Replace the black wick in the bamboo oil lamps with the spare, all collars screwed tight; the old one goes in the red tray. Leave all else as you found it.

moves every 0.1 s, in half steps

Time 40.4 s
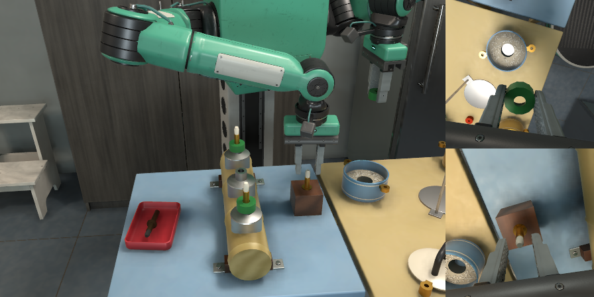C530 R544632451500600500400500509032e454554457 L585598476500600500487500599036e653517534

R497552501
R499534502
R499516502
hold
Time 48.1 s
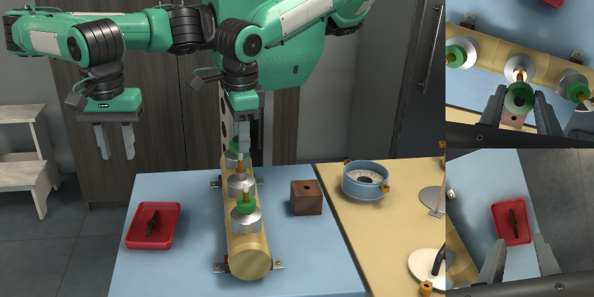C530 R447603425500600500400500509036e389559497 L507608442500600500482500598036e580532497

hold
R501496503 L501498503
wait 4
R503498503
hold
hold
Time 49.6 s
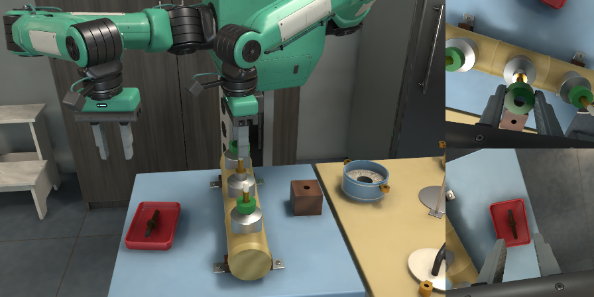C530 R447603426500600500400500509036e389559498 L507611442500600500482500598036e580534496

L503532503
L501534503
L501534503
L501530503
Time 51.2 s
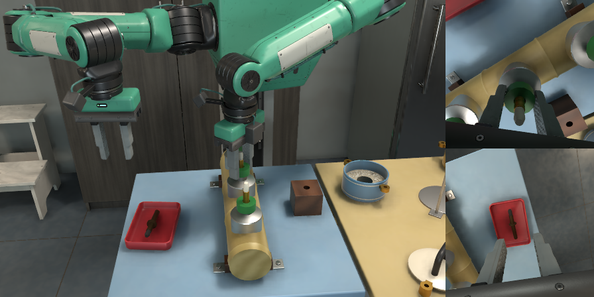C530 R447603426500600500400500509036e389559498 L507624442500600500570500571036e583546491

L501500503500604500500
L501500503500604500500
L501500503500606500500
L501500503500606500500
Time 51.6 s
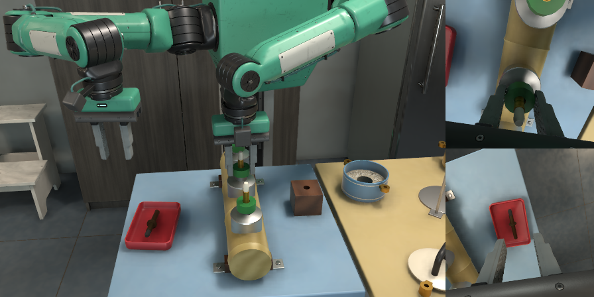C530 R447603426500600500400500509036e389559498 L507624442500600500600500499036e585551490

L501500503500604500500
L501500503500604500500
L501500503500604500500
L501500503500604500500
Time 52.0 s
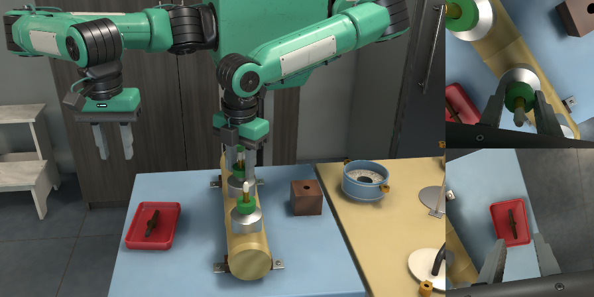C530 R447603426500600500400500509036e389559498 L507624442500600500570500428036e587555488

L501500503500604500500
L501500503500604500500
L501500503500604500500
L501500503500606500500
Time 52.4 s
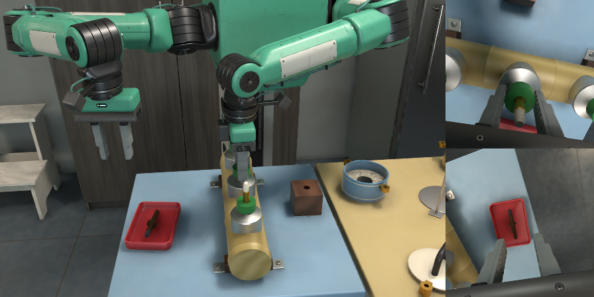C530 R447603426500600500400500509036e389559498 L507624442500600500508500400036e588559488

L501500503500606500500
L500500504500604500500e496510498
L500500504500604500500
L500500504500604500500
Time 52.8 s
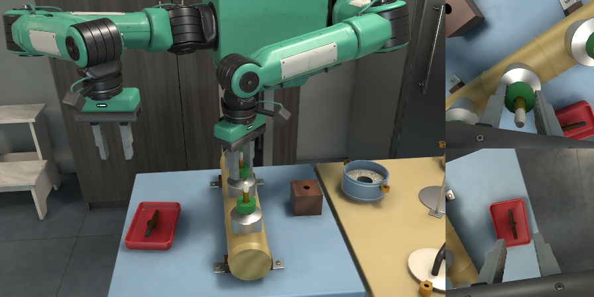C530 R447603426500600500400500509036e389559498 L507625442500600500434500425036e588561487

L500500504500604500500
L500500504500604500500
L500500504500604500500
L500500504500604500500
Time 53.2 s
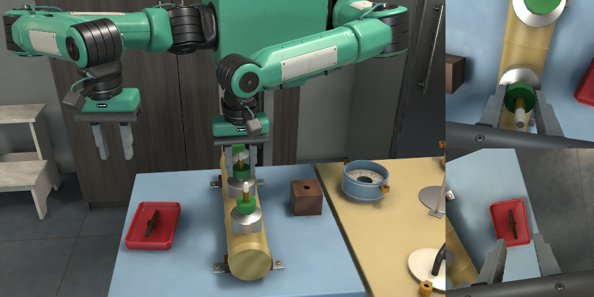C530 R447603426500600500400500509036e389559498 L507625442500600500400500504036e589564487

L500500504500602500500
L500500504500588500500
L500500504500568500513
L500500504500538500500
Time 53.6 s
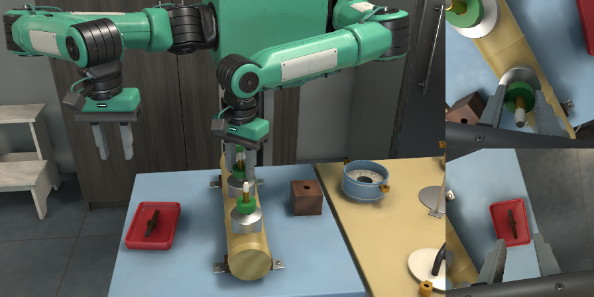C530 R447603426500600500400500509036e389559498 L507625442500600500420500560036e589565487

hold
hold
L504498502500494500500
L504498502500472500500
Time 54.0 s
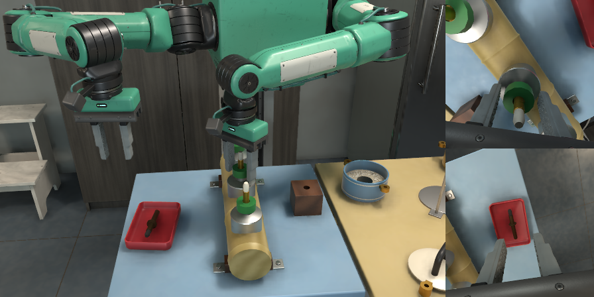C530 R447603426500600500400500509036e389559498 L507625442500600500426500567049e589566487

L501498503500446500500
L501496503500422500500
L501496503500404500500
L501498503500396500500
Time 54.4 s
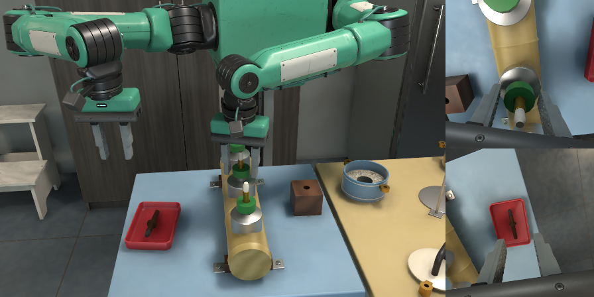C530 R447603426500600500400500509036e389559498 L507625442500600500402500518049e588565487

L501498503500396500500e497490503
L501498503500396500500
L501498503499396502500
L501498503499394502500
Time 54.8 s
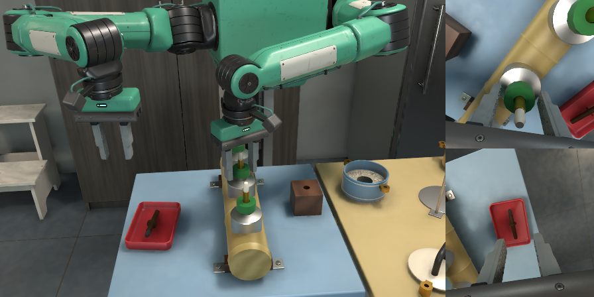C530 R447603426500600500400500509036e389559498 L507625442500600500413500450049e588562487

L503498503500394500500
L501498503500396500500
L501496503500396500500e490486502
L501496503500396500500
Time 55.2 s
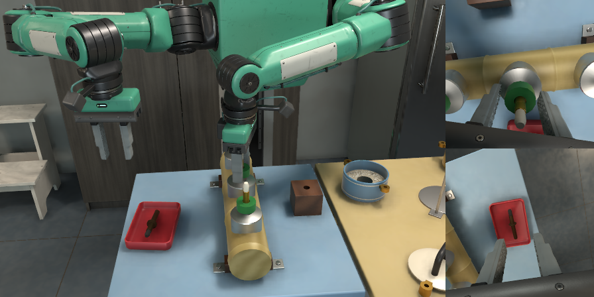C530 R447603426500600500400500509036e389559498 L507625442500600500485500401049e588559488

L502498501500394500500
L501498503500394500500
L503498503500396500500
L501498503500396500500
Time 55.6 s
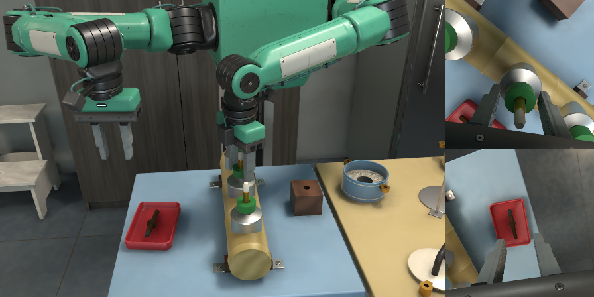C530 R447603426500600500400500509036e389559498 L507625442500600500560501420049e587557488

L501498503500396500500
L501498503500396500500e487480505
L501498503500394500500
L502496501498394499500
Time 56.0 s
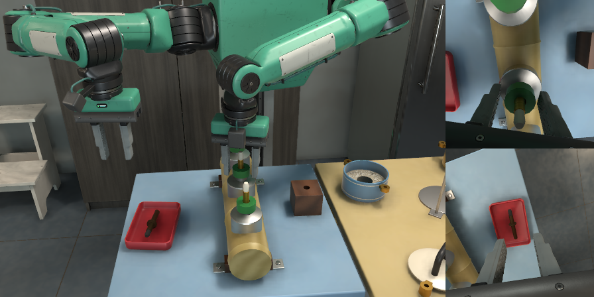C530 R447603426500600500400500509036e389559498 L507625442500600500598500478049e585552489

L503498503500398500500
L503496503500414500500
L501498503500434500500
L501498503500462500500
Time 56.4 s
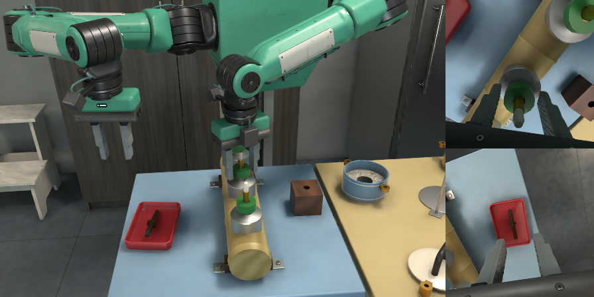C530 R447603426500600500400500509036e389559498 L507625442500600500586500551049e584549490

L501498503
hold
L501498503500500500477
hold
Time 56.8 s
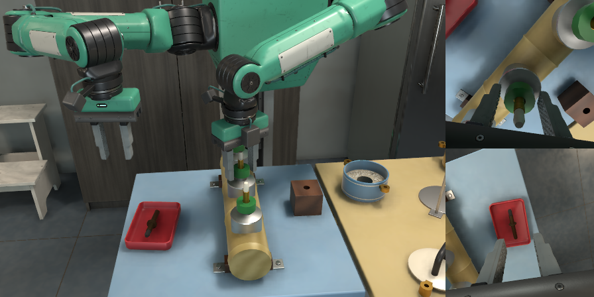C530 R447603426500600500400500509036e389559498 L507625442500600500583500556048e584548490

hold
hold
hold
hold
L501498503500528500500
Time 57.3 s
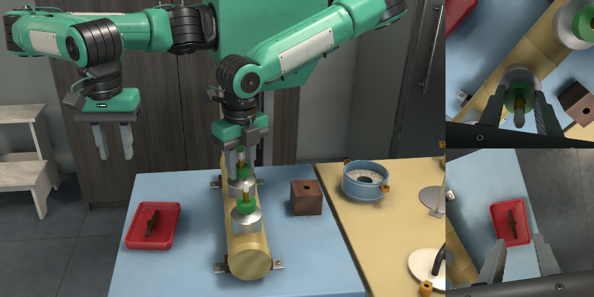C530 R447603426500600500400500509036e389559498 L507625442500600500583500556036e584548490

L501498503500558500500
L501498503500582500500
L501498503500598500500
L501498503500604500500
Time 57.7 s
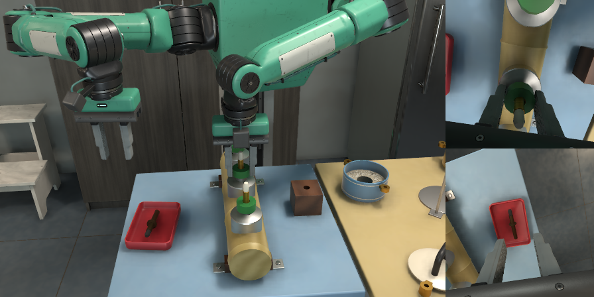C530 R447603426500600500400500509036e389559498 L507625442500600500600500501036e585552489

L501498503500606500500
L501498503500606500500
L501498503500606500500
L501498503499606502500
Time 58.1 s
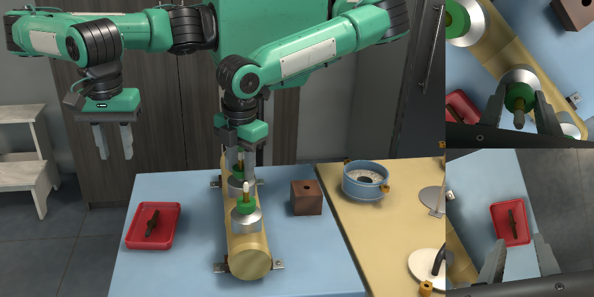C530 R447603426500600500400500509036e389559498 L507625442500600500570500428036e587556488

L501498503499606502500
L501498503500606500500
L501498503500608500500
L501498503500608500500
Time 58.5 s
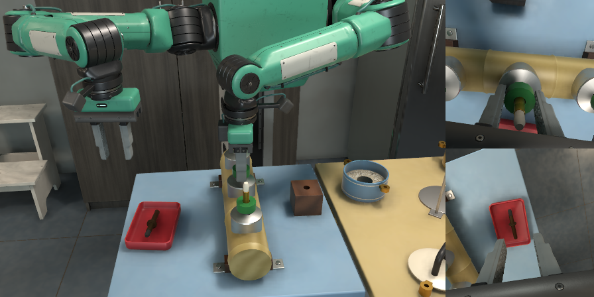C530 R447603426500600500400500509036e389559498 L507625442500600500486500401036e588560488

L501498503500606500500
L501498503500606500500
L501498503500606500500
L500498504500606500500
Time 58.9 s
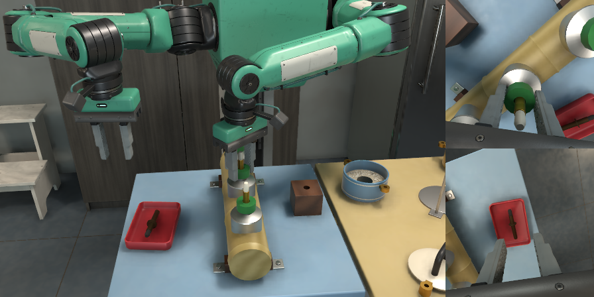C530 R447603426500600500400500509036e389559498 L507625442500600500419500442036e588563487

L500498504500606500500e498510499
L500498504500608500500
L500498504500608500500
L500498504500606500500
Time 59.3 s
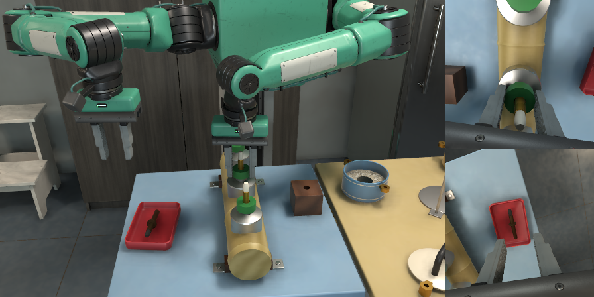C530 R447603426500600500400500509036e389559498 L507625442500600500402500519036e589565487

L500498504500604500500
L500498504500588500500
L501498503500568500513
L501498503500538500500
